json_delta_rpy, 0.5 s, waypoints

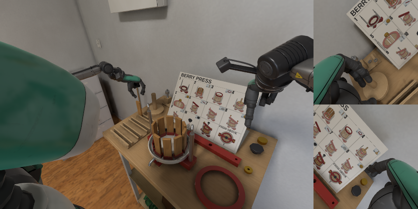R 558 -262 293, 0 0 -100, 100 -1 0, 96, tips 15 -12 123, 23 106 124, 6 106 125, -10 40 66, -21 39 60. L 666 246 206, 9 -7 -99, -87 48 -12, 27, tips 15 -26 124, 24 -68 125, 6 -67 126, -10 -40 66, -22 -39 60. Base. Camera 119 -205 580, 71 44 -54, 47 -88 -10

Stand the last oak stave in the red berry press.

{"right": {"position": {"x": 0.3, "y": -0.1, "z": 0.0}, "thumb": {"thumb_x": -0.1, "thumb_y": 0.3, "thumb_z": 0.1}, "index": {"index_x": -0.1, "index_y": 0.1, "index_z": -0.1}, "middle": {"middle_x": 0.1, "middle_y": 0.0, "middle_z": 0.0}, "ring": {"ring_x": 0.0, "ring_y": 0.2, "ring_z": 0.0}, "little": {"little_x": 0.2, "little_y": -0.3, "little_z": 0.8}}, "left": {"position": {"x": 36.0, "y": 43.7, "z": -46.0}, "rotation": {"roll": 0.4, "pitch": -0.5, "yaw": 12.5}, "thumb": {"thumb_x": 0.2, "thumb_y": -0.2, "thumb_z": 0.0}, "middle": {"middle_x": 0.0, "middle_y": -0.1, "middle_z": 0.0}, "ring": {"ring_x": 0.0, "ring_y": 0.0, "ring_z": 0.1}, "little": {"little_x": 0.2, "little_y": 0.0, "little_z": 0.1}}}
